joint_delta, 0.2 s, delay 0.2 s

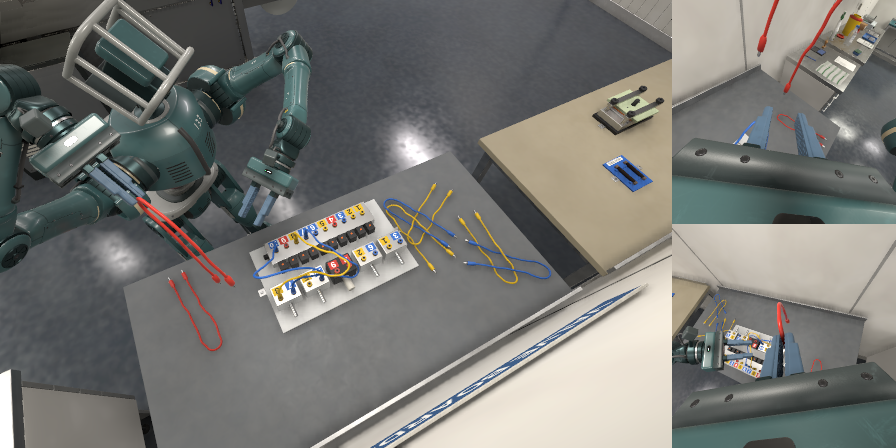R joints 151 48 -79 91 -83 110 46, 377 -268 1489, 75 -2 -66, -4 -100 -1, 5. L joints 128 18 -109 83 -10 42 -53, 458 -125 1289, -2 -88 -48, -100 1 1, 32. Torso joints 427. Base. Camera 814 -380 1955, -24 44 -87, 87 50 1

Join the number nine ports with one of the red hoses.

R500499500500500499501495 L495360480457475416564500 B500500500
